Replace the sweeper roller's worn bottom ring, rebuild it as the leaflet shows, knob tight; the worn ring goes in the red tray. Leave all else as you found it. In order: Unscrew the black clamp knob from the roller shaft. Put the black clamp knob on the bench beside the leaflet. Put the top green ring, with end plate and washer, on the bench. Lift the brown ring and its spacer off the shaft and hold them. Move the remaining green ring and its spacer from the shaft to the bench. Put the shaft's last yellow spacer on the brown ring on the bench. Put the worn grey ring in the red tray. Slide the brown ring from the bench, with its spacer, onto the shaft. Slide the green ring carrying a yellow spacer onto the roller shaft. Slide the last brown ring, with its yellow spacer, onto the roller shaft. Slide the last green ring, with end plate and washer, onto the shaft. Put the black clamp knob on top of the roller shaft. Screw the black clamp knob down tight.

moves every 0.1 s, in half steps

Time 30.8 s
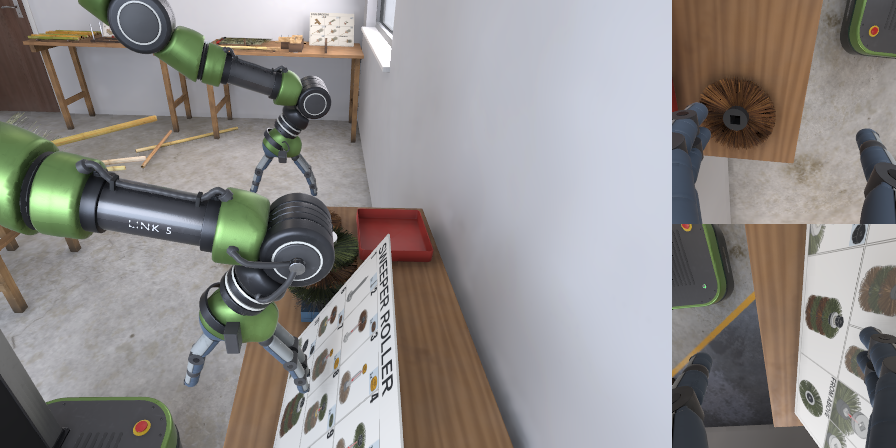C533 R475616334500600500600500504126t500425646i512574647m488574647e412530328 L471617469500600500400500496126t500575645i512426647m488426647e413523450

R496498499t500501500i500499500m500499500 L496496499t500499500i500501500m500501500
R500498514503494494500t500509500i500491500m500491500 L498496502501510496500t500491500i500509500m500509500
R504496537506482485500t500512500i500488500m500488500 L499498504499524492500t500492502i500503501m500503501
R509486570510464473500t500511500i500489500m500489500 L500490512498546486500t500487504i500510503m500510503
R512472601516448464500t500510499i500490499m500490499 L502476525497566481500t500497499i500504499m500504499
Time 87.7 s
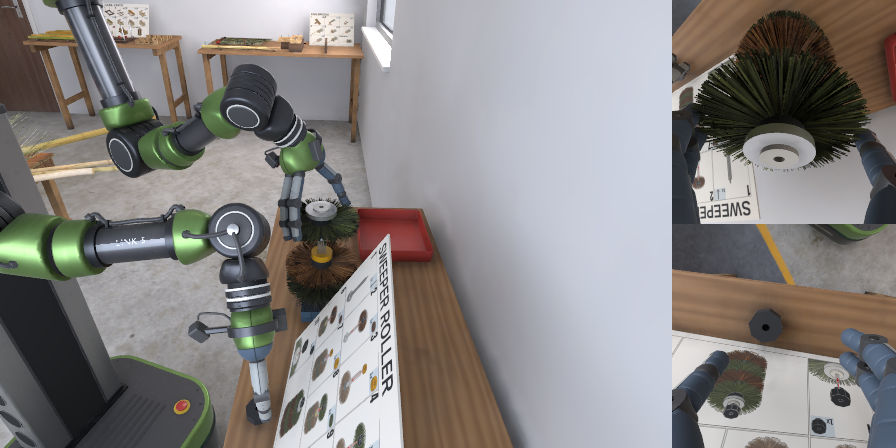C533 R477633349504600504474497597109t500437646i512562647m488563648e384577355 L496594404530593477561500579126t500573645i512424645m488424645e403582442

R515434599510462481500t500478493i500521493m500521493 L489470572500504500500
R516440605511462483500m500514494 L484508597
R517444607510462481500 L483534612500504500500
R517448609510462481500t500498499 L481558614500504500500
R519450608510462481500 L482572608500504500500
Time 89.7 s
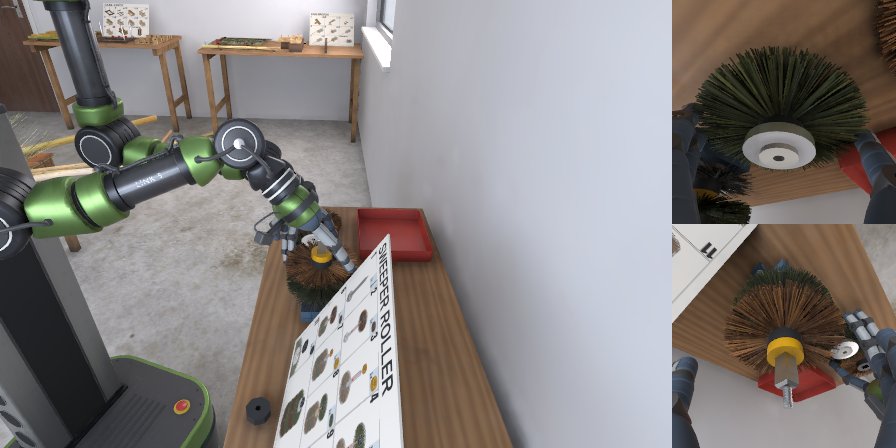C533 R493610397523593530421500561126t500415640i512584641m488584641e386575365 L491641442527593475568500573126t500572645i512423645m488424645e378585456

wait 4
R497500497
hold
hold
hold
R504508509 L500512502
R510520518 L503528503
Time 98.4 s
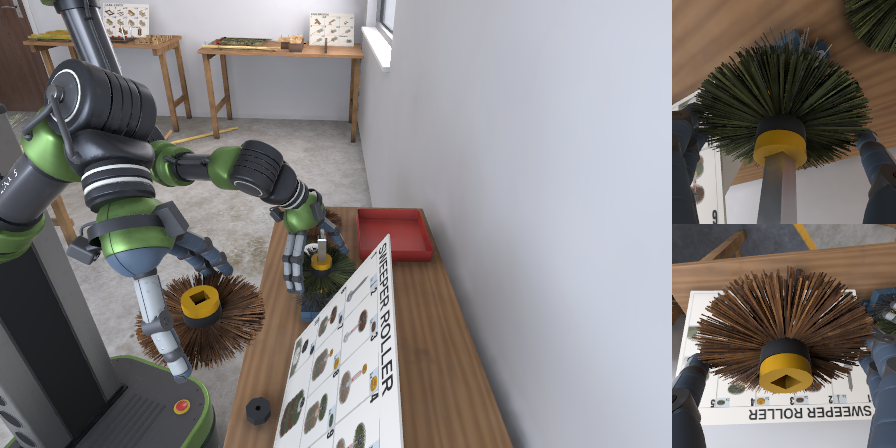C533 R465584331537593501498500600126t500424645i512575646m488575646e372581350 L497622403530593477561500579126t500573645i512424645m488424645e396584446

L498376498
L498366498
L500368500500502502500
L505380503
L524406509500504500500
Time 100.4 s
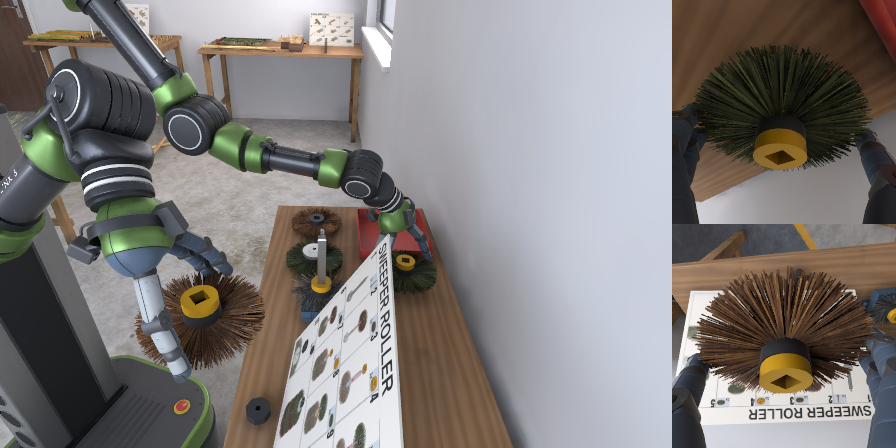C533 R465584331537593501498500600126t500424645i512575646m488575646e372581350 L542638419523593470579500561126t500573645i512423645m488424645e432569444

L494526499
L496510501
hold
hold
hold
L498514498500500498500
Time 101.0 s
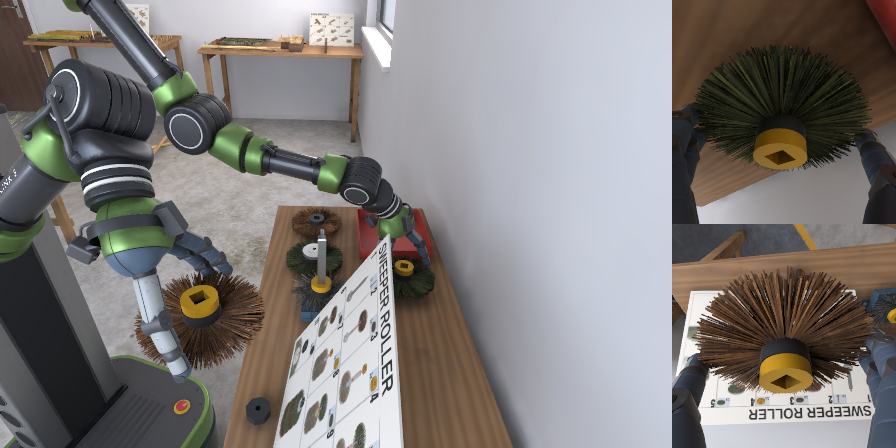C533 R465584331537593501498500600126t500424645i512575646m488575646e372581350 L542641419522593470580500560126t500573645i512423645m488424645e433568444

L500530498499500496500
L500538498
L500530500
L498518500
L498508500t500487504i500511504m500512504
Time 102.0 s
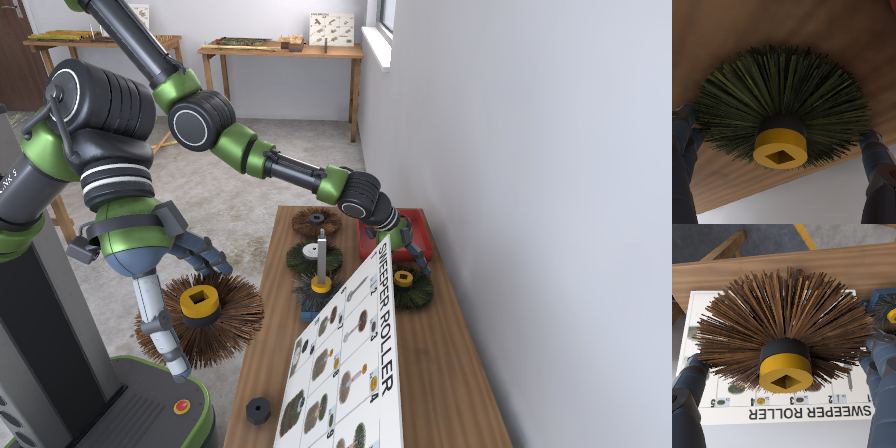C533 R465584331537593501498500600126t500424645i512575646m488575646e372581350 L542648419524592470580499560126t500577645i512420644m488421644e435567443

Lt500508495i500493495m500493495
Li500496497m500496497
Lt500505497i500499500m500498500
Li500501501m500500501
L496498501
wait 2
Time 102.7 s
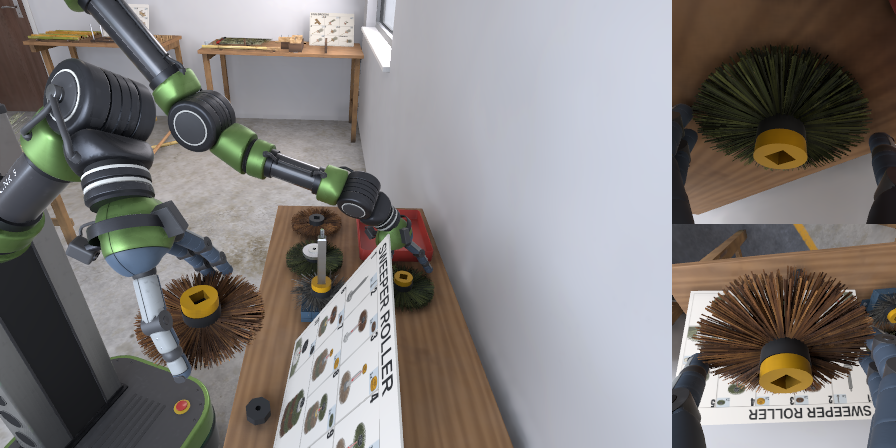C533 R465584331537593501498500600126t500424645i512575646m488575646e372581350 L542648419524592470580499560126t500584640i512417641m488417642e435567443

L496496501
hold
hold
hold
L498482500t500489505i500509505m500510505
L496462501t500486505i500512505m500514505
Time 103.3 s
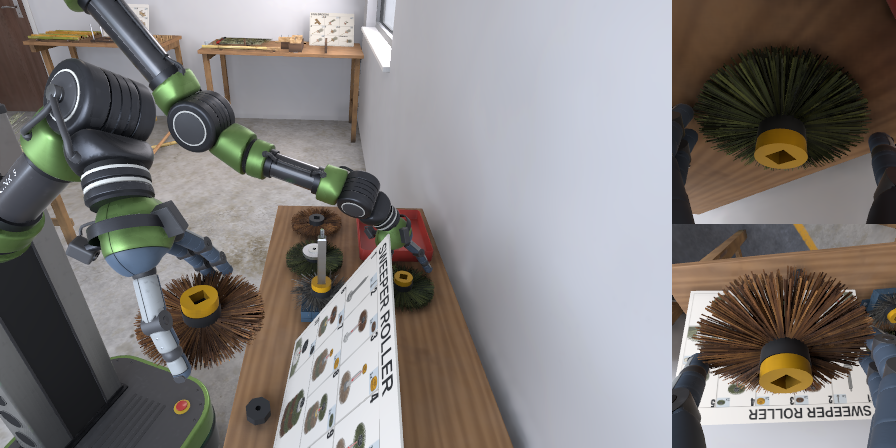C533 R465584331537593501498500600126t500424645i512575646m488575646e372581350 L542647419524592470580499560126t500583641i512418642m488418642e435567443

L486434501500506500500t500487504i500512504m500513504
L472414502500514500500t500490501i500510502m500509501
L446404505500520500500t500487501i500512501m500513501
L420406509500522500500t500488500i500513500m500513500
L398416512498520500500t500488500i500512500m500512500
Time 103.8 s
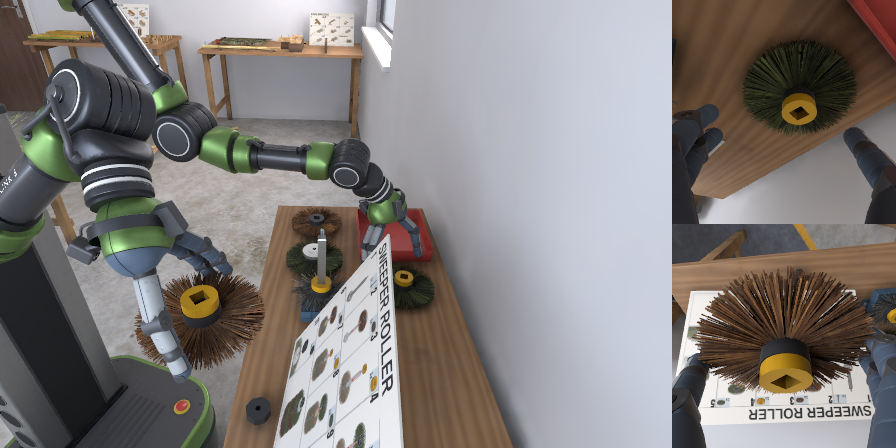C533 R465584331537593501498500600126t500424645i512575646m488575646e372581350 L534630420521592468585499552106t500561646i512438647m488440647e423575447

L386426512498516502500t500489500i500512500m500512500
L378438512500510502500t500488500i500513500m500512500
L375448508t500488500i500513500m500512500
Rm500483505 L370458505500498502500t500488500i500512500m500512500
L368464504498490502500t500498500i500501500m500501500
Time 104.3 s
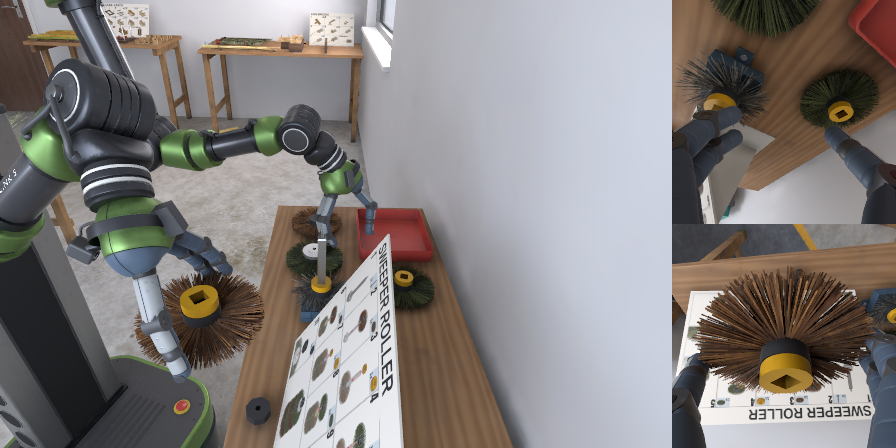C533 R465584331537593501498500600126t500424645i512575646m488575646e372581350 L509617422519592467589499547070t500544646i512456646m488457647e400583451

L367474498498482502500t500495500i500504500m500504500
L370484493500476502500i500504500m500503500
L388500483500474502500t500495500m500505500
L415518473500474502500i500505500m500505500
L459536460500474502500t500494499i500504500m500504500
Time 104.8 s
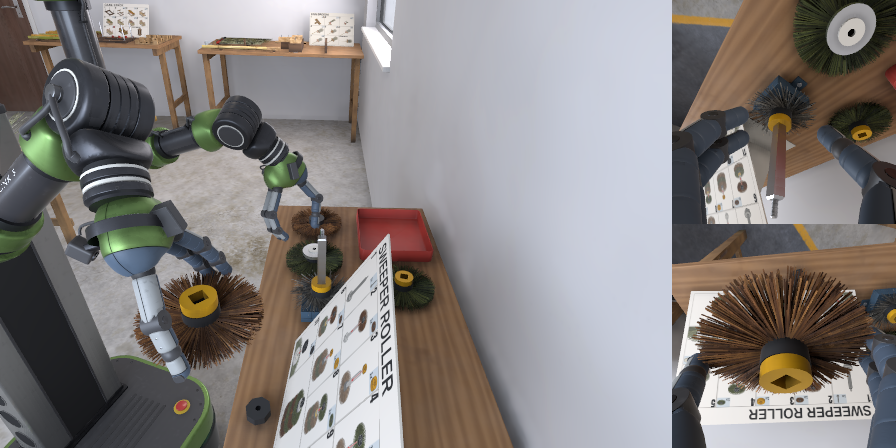C533 R465584331537593501498500600126t500424645i512575646m488575646e372581350 L483614420524592470580499560060t500538646i512461646m488462647e378585456

L498552451500472502500t500499500m500502500
L532556448500470502500t500495500i500504500m500504500
L545554452500470500500t500501500i500501500m500501500
L541540463500474500500m500499500
L528526476500482500500i500499500m500499500
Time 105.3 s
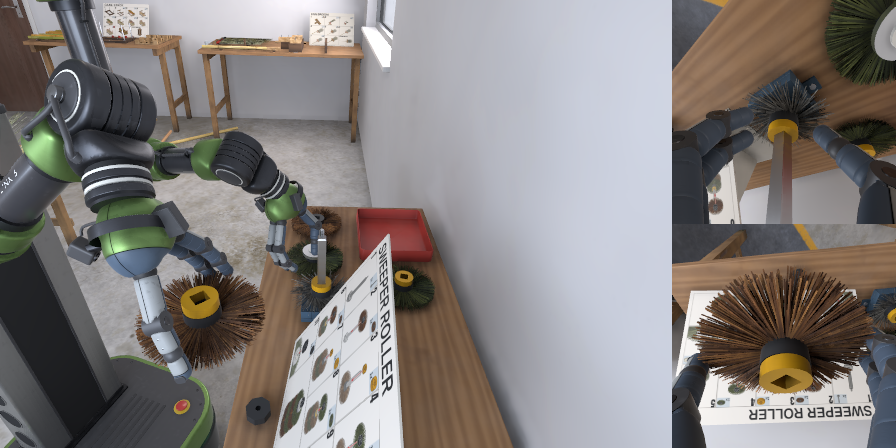C533 R465585331537593501498500600126t500424645i512575646m488575646e372581350 L488626410529593476565500576054t500536645i512465647m488465647e386585452

L514510489500490500500m500499500
Lt500501500
L500500498
hold
hold
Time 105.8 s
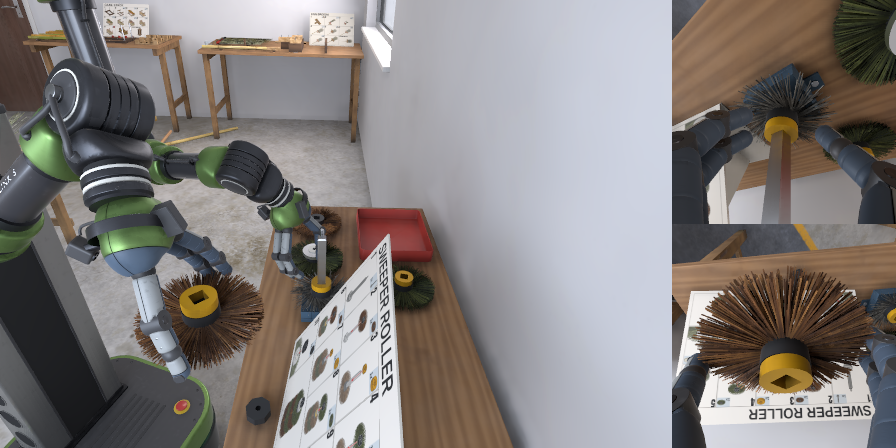C533 R465584331537593501498500600126t500424645i512575646m488575646e372581350 L490627408530593477561500579056t500537645i512464646m488464647e389585451

hold
hold
hold
L498500502
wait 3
L509504492
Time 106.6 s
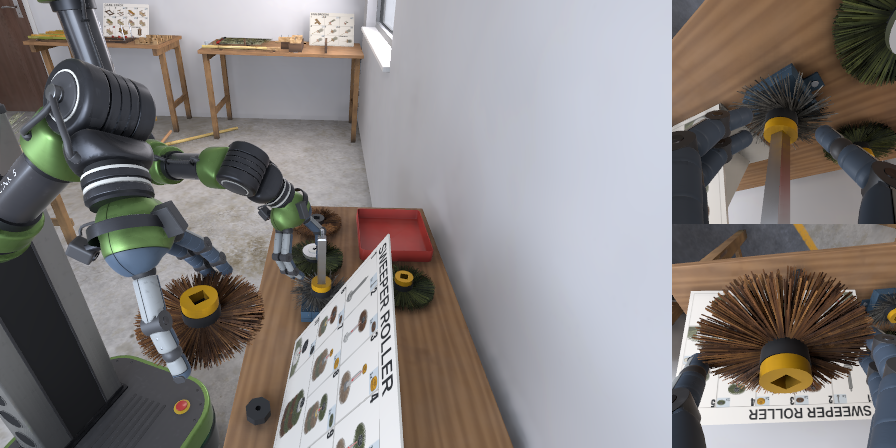C533 R465584331537593501498500600126t500424645i512575646m488575646e372581350 L490628408529593477561500579056t500537645i512464646m488464647e389585451

L519508484
L529516475
L533520473
L526524478
L517522486t500496500i500504500m500504500
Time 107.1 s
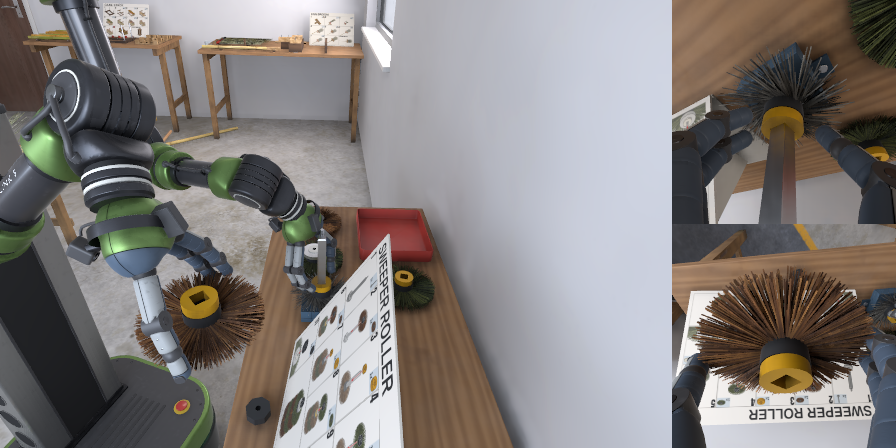C533 R465584331537593501498500600126t500424645i512575646m488575646e372581350 L496632403529593477561500579056t500537645i512464646m488464647e394584447

L507516494t500488500i500512500m500512500
L502508498m500512500
Lt500488500i500512500m500512500
Lt500497500i500502500m500502500
Lt500495498i500504498m500504498
Lt500490496i500507497m500507497
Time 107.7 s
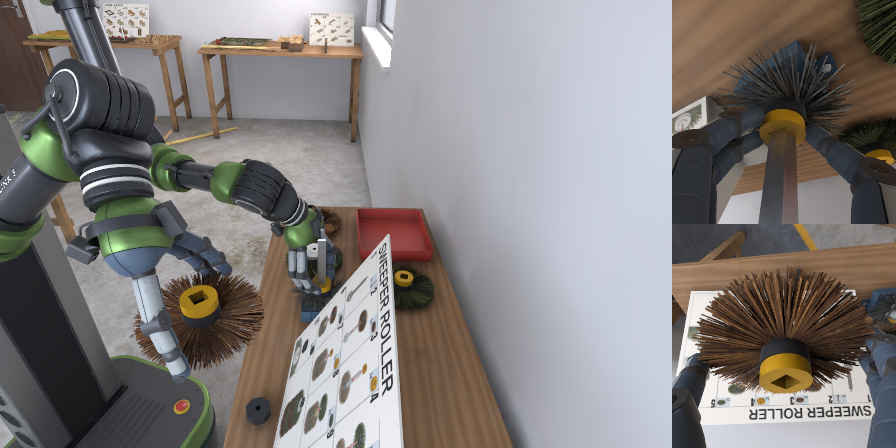C533 R465584331537593501498500600126t500424645i512575646m488575646e372581350 L497634403530593477561500579034t500526646i512475647m488475647e396584446

Li500508497m500508497
Lt500489497i500509498m500509498
hold
hold
L498480500
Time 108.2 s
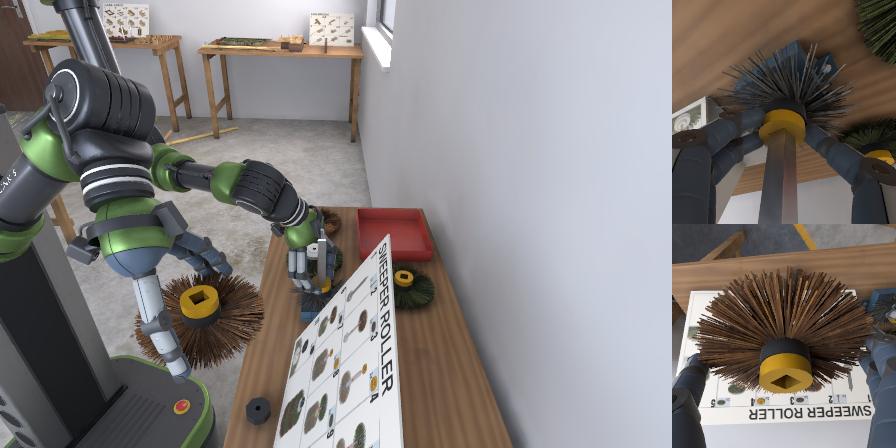C533 R465584331537593501498500600126t500424645i512575646m488575646e372581350 L497634403529593477561500579032t500525645i512475646m488476646e395584446

L498460500
L498428500
L498404500
L498380500
L498370500
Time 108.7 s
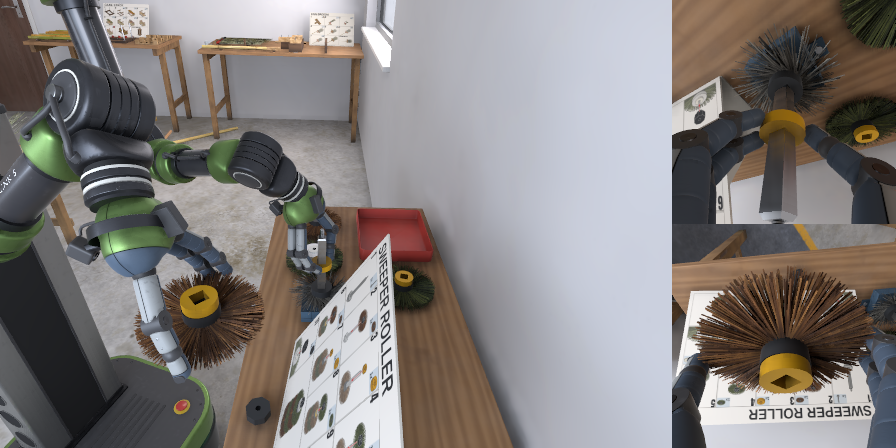C533 R465584331537593501498500600126t500424645i512575646m488575646e372581350 L497618403530593477561500579032t500525645i512475646m488476646e397583446

L498372500
L498384502
L497414515
L495444534
L492482567
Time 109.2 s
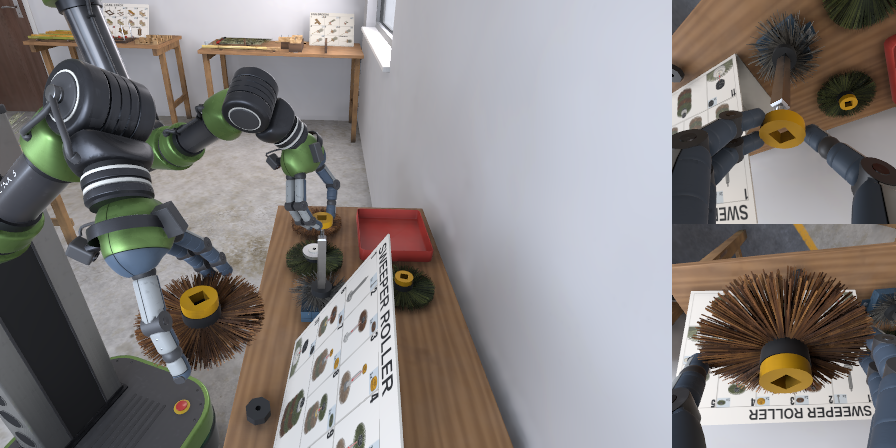C533 R465584331537593501498500600126t500424645i512575646m488575646e372581350 L497596405530593477561500579032t500525645i512475646m488476646e402582443

L490506596
L488528617
L488538625
L487546630500502500500
L487550630
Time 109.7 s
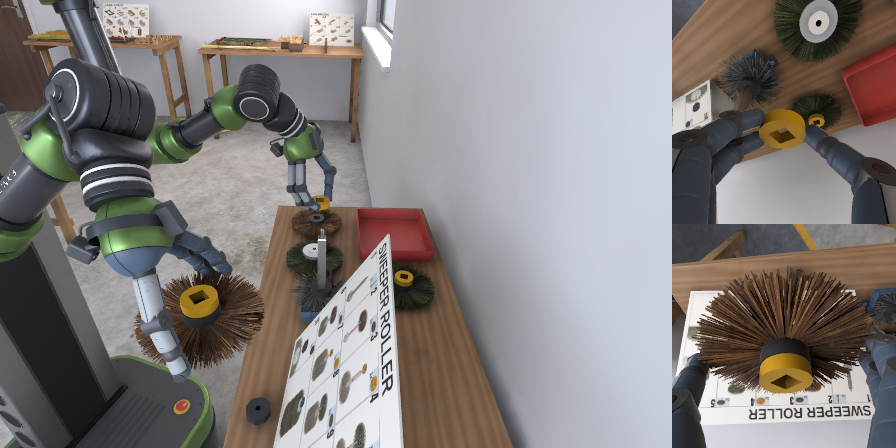C533 R465584332537593501498500600126t500424645i512575646m488575646e372581350 L495601429529593477562500579032t500525645i512475646m488476646e392585452

L486554628
L488554625
L488556625
L487558623
L486562624
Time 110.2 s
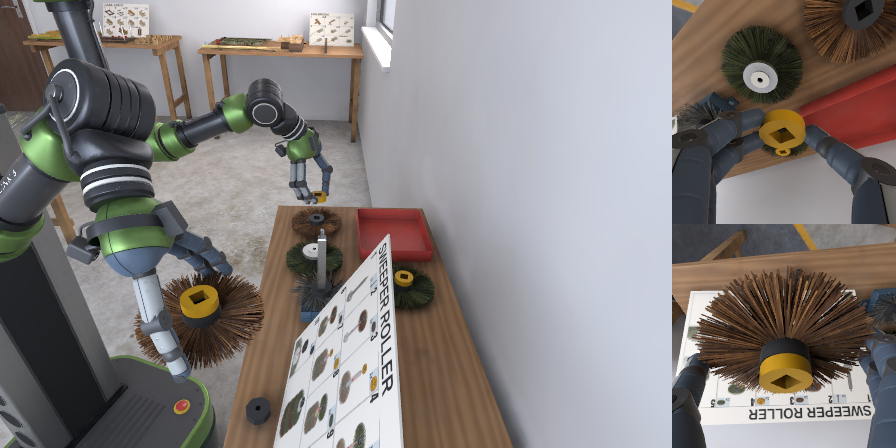C533 R465584331537593501498500600126t500424645i512575646m488575646e372581350 L492614457529593476562501578032t500525645i512475646m488476646e382585456

L487564619502502498500
L487566611
L490564596
L493556571
L495542546
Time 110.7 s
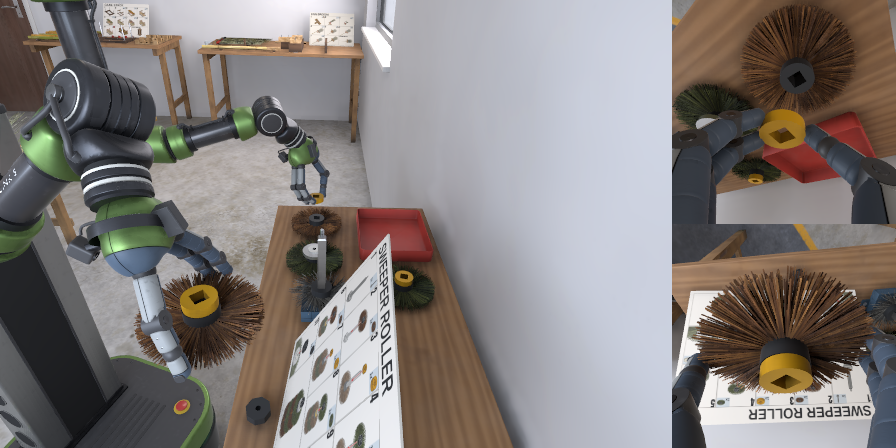C533 R465584332537593501498500600126t500424645i512575646m488575646e372581350 L491628480529593476563500577032t500525645i512475646m488476646e381585456

L496524521
L495510507
hold
hold
hold
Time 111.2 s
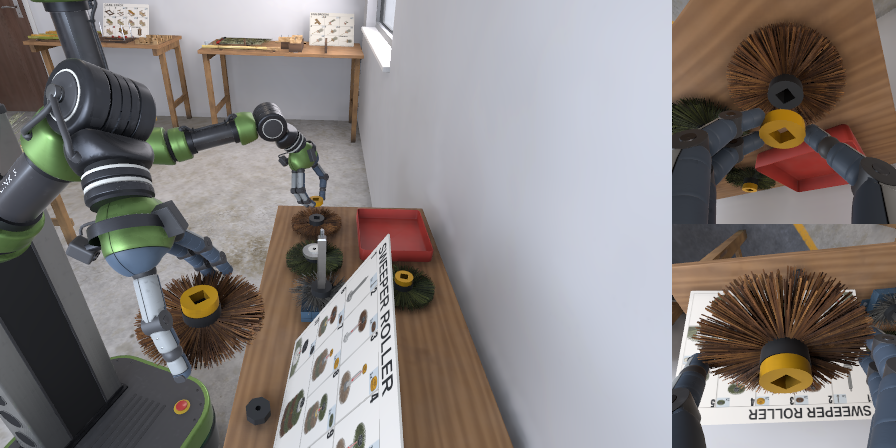C533 R465584332537593501498500600126t500424645i512575646m488575646e372581350 L490631483529593476563500578032t500525645i512475646m488476646e381585456

hold
Ri500488504
L500506500
L502522500500498502500
L502536500500496502500
L500546500
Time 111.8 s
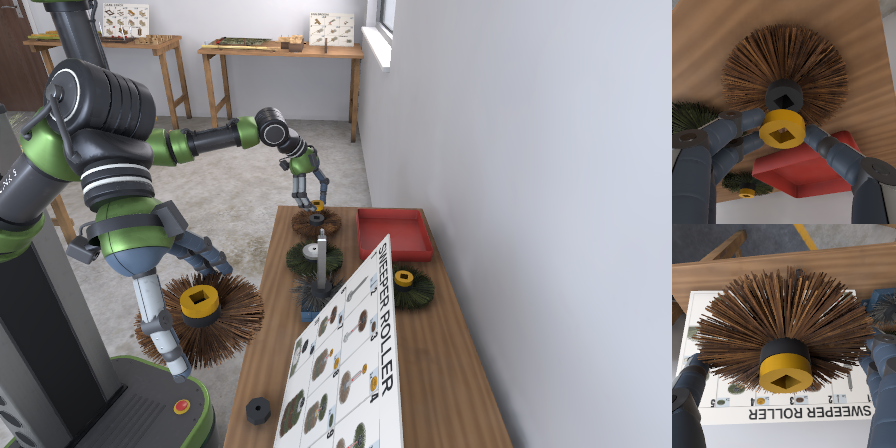C533 R465584332537593501498500600126t500424645i512575646m488575646e372581350 L491636483529593477562500578032t500525645i512475646m488476646e381585456

L498544500500498502500
L498536500
L498524500
L498514498
L498506498t500495499i500505499m500505499
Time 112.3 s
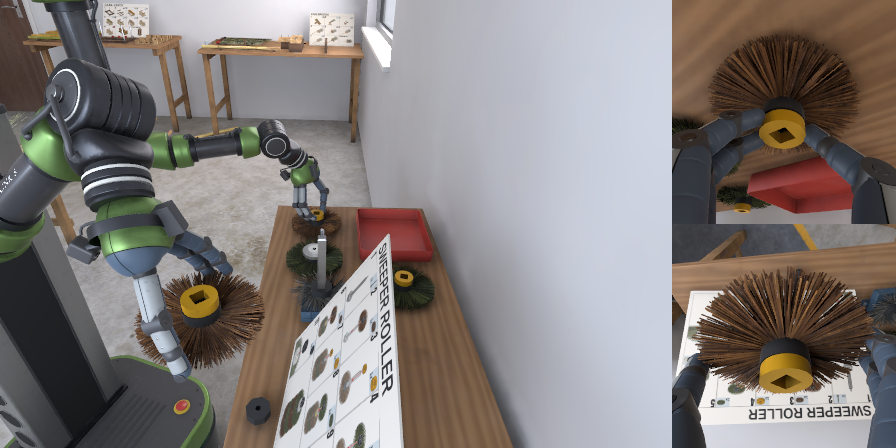C533 R465584332537593501498500600126t500424645i512575646m488575646e372581350 L491642483528593477562501579032t500525645i512475646m488476646e382585456

L498502500t500501500i500501500m500501500
L498502500t500501500i500498500m500498500
Lt500502500i500497500m500497500
Lt500503500i500496500m500496500
Lt500508500i500492500m500492500
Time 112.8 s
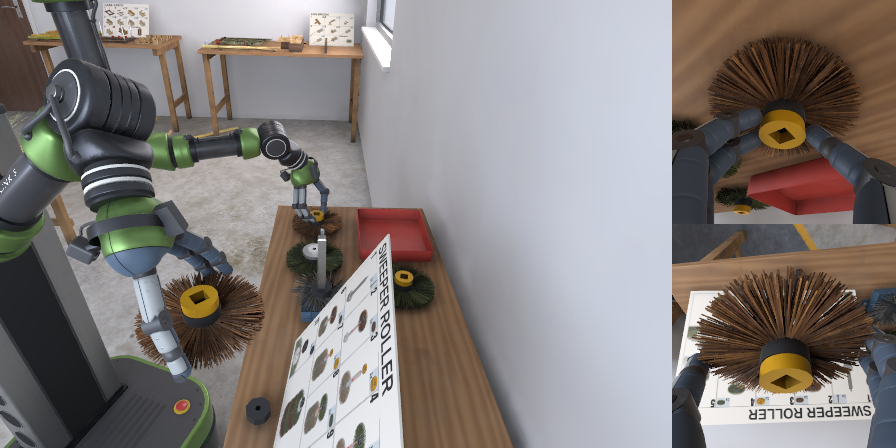C533 R465584332537593501498500600126t500424645i512575646m488575646e372581350 L491643483528593477562501579040t500529645i512472646m488472647e382585456

Lt500509500i500492500m500491500
hold
hold
L498482498t500504500i500496500m500496500
L497466495t500511500i500488500m500489500
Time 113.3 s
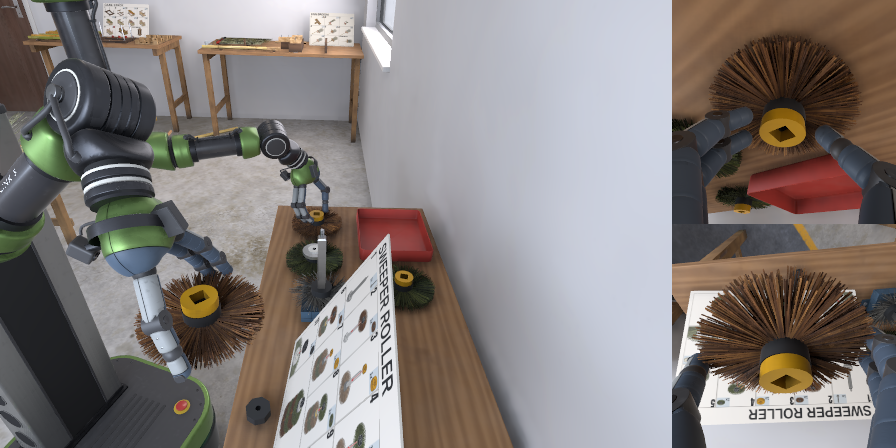C533 R465584332537593501498500600126t500424645i512575646m488575646e372581350 L491642483528593477562501579057t500538645i512464646m488463647e382585456

L497454478t500519500i500480500m500481500
L496452454t500524500i500476500m500475500
L495456419t500526500i500473500m500473500
L495460393t500525498i500473496m500473496
L496466376498500498500t500521495i500477494m500478494
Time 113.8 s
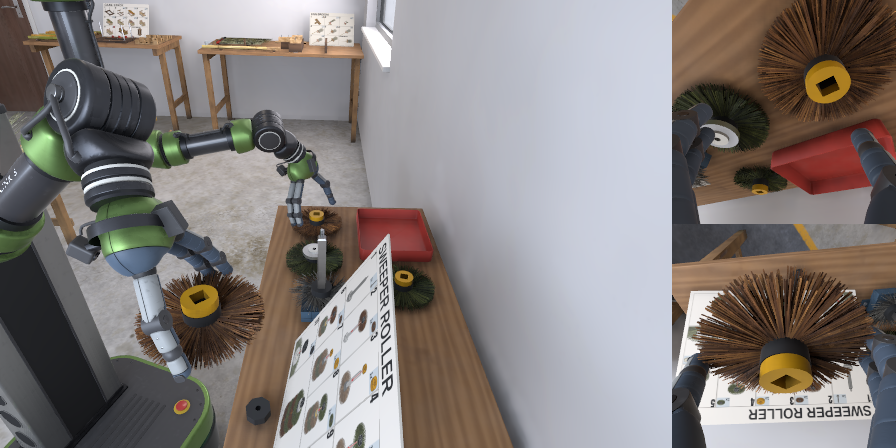C533 R465584332537593501498500600126t500424645i512575646m488575646e372581350 L490632468528593478562500579126t500574645i512426645m488426646e379585455

L495470370t500515494m500486494
L494474368
L496478368t500504498
L498482367i500499499
L500486365
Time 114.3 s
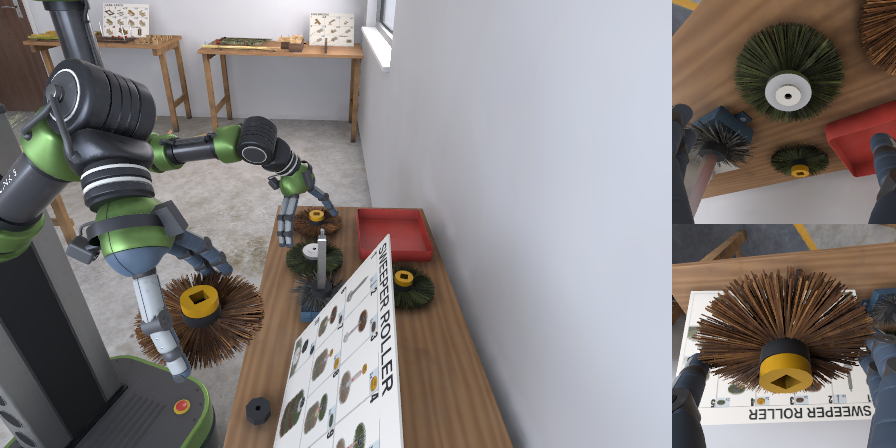C533 R465584331537593501498500600126t500424645i512575646m488575646e372581350 L490627439529593477561500579126t500585640i512416641m488416641e378585456

L500490365500500500500
L500494367
L502498375
L505504389
L507510417
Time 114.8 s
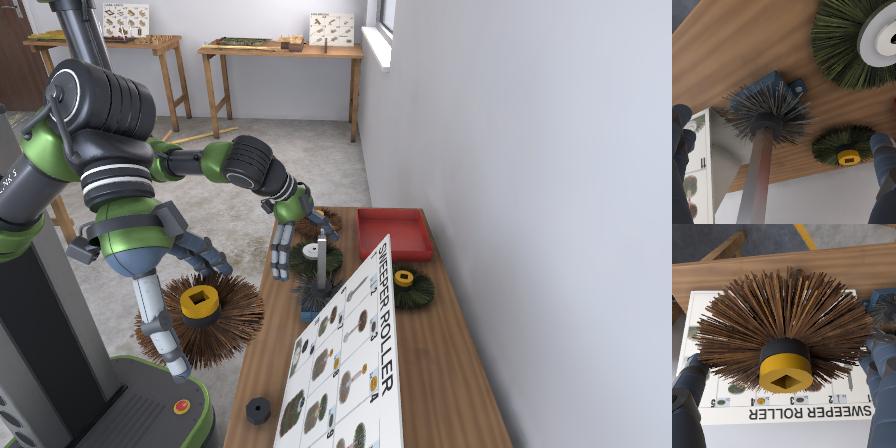C533 R465584331537593501498500600126t500424645i512575646m488575646e372581350 L491627412529593478561500579126t500585640i512416641m488416641e387585452

L507514445
L504512472498500498500
hold
L500500498
hold
hold
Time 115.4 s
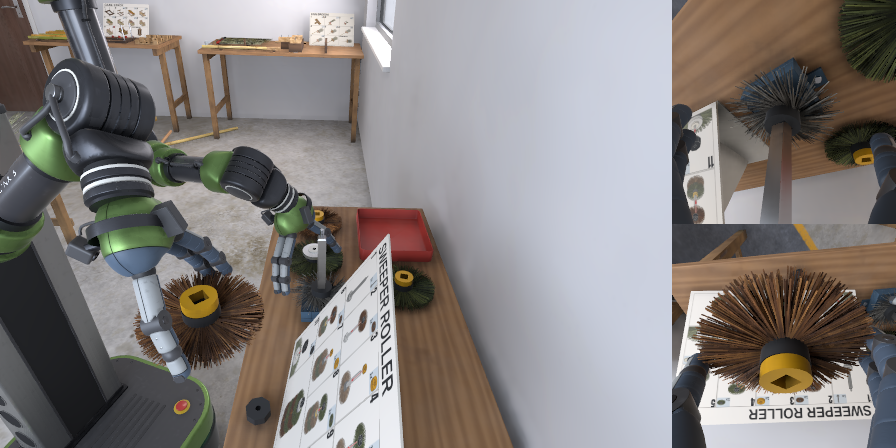C533 R465584331537593501498500600126t500424645i512575646m488575646e372581350 L492629407530593477561500579126t500585640i512416641m488416641e390585450

hold
L507508492
L516520486
L523536481
L523544481
L517542486
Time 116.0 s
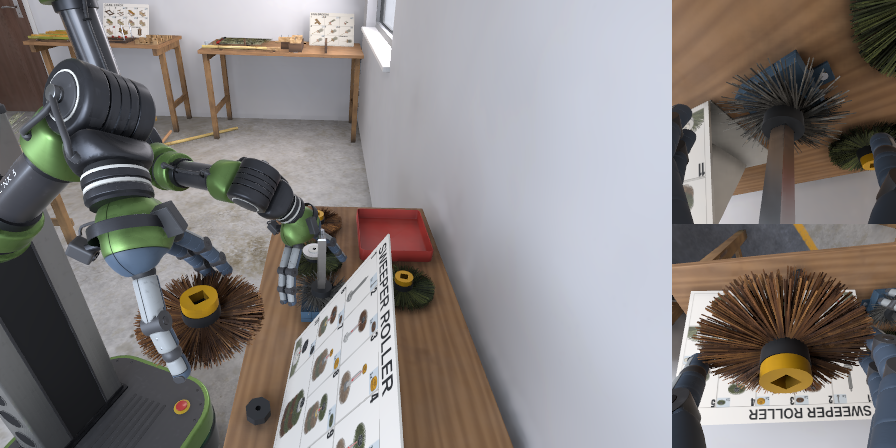C533 R465584331537593501498500600126t500424645i512575646m488575646e372581350 L496634404530593477561500579126t500585640i512416641m488416641e394584447

L509536492t500495503i500504503m500505503
L502522498t500487506i500512506m500513506
L498510500i500513506
Lt500489503i500513503m500511503
Lt500492503i500501501m500500501
